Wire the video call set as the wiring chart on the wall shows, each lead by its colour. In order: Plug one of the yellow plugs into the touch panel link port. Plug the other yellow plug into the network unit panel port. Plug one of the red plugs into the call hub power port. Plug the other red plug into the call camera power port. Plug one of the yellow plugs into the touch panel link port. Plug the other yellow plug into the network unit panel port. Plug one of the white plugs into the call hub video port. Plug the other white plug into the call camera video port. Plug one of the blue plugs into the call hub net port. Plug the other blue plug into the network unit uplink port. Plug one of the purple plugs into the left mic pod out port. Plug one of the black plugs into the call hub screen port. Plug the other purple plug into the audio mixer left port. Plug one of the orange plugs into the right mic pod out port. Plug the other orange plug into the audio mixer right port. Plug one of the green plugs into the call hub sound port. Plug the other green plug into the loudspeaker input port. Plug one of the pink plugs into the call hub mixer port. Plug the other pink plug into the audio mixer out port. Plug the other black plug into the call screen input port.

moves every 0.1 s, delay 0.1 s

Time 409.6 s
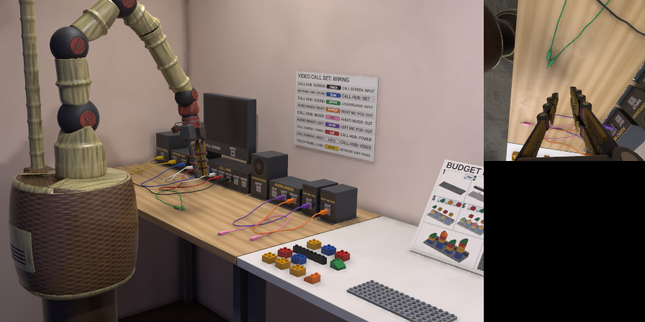C511 R458616784516598490558499582027e401466746

R461534503500518502500
R472535502501513502500
R482529501501509501500
R488520500501506501500
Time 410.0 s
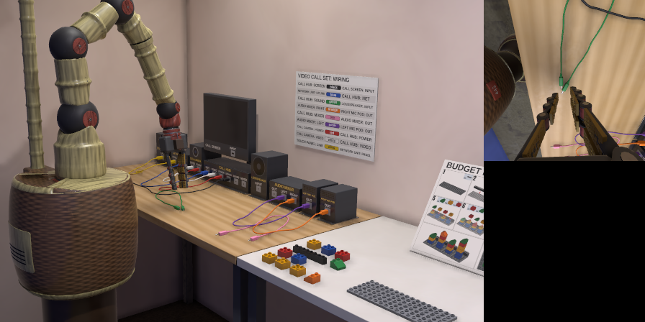C511 R441629786513598485578500563027e400472753

R493510498501503501500
R497504499
R500500499
hold
